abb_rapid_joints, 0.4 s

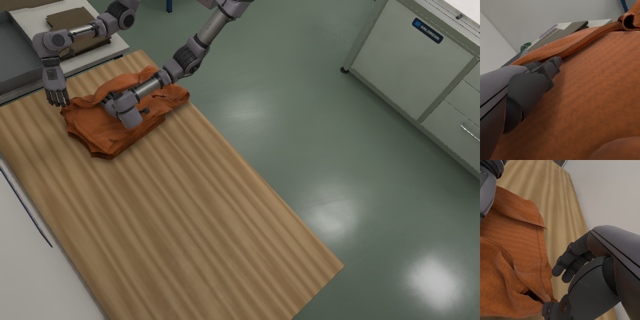R joints 31 -3 72 33 -80 -57, 611 -137 127, 5 8 -100, 51 85 10, 34, tips 15 22 125, 23 71 125, 5 72 125, -13 71 121, -33 72 110. L joints 26 -13 56 42 -90 -96, 458 -15 21, -10 -28 -95, 18 94 -30, 30, tips 56 -104 74, 30 -143 97, 5 -153 102, -20 -145 97, -44 -122 85. Torso joints 559. Base. Camera 1062 896 1362, -50 -24 -84, -63 76 16
T_ROB_R: MoveAbsJ [31.4,-2.9,72.0,33.3,-80.0,-57.1], vmax, fine, tool0;
T_ROB_R: g_MoveTo 34.4;
T_ROB_R: Set_thumb [15.0,21.9,124.6];
T_ROB_R: Set_index [22.6,70.9,125.2];
T_ROB_R: Set_middle [5.0,71.6,125.2];
T_ROB_R: Set_ring [-13.0,71.3,121.3];
T_ROB_R: Set_little [-33.3,72.2,109.5];
T_ROB_L: MoveAbsJ [25.9,-13.4,56.0,41.7,-90.5,-96.0], vmax, fine, tool0;
T_ROB_L: g_MoveTo 29.7;
T_ROB_L: Set_thumb [55.9,-103.6,74.3];
T_ROB_L: Set_index [30.3,-143.4,96.7];
T_ROB_L: Set_middle [5.0,-153.4,101.9];
T_ROB_L: Set_ring [-20.1,-145.0,97.4];
T_ROB_L: Set_little [-44.3,-122.3,85.2];
Set_torso [559.4];
Set_base [0.0,0.0,0.0];

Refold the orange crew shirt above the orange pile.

T_ROB_R: MoveAbsJ [34.1,-1.9,66.5,36.1,-81.5,-63.4], vmax, fine, tool0;
T_ROB_R: g_MoveTo 34.3;
T_ROB_R: Set_thumb [15.1,22.0,123.8];
T_ROB_R: Set_index [22.4,71.0,125.1];
T_ROB_R: Set_middle [5.0,71.7,125.2];
T_ROB_R: Set_ring [-12.7,71.4,121.3];
T_ROB_R: Set_little [-33.7,72.3,109.5];
T_ROB_L: MoveAbsJ [25.9,-13.5,56.0,41.4,-90.4,-96.0], vmax, fine, tool0;
T_ROB_L: g_MoveTo 28.9;
T_ROB_L: Set_index [30.3,-142.6,96.8];
T_ROB_L: Set_middle [5.0,-152.0,103.4];
T_ROB_L: Set_ring [-20.1,-144.7,97.7];
T_ROB_L: Set_little [-44.0,-121.5,85.5];
Set_base [-0.1,0.0,0.0];
